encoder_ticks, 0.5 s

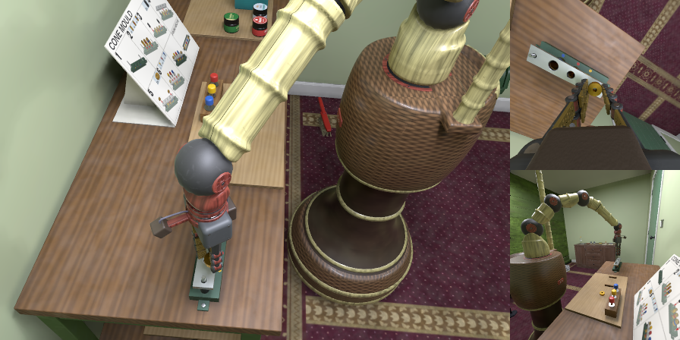R joints -46 43 24 61 0 52 -163, 544 523 130, 0 0 -100, -48 88 0, 28. Torso joints 267. Base. Camera 487 881 835, -3 -64 -77, -100 -1 5
1530,2534,2320,2744,2046,2640,190,28,267,0,0,2048

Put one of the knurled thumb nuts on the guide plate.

1524,2555,2319,2728,2051,2628,163,19,267,0,0,2048
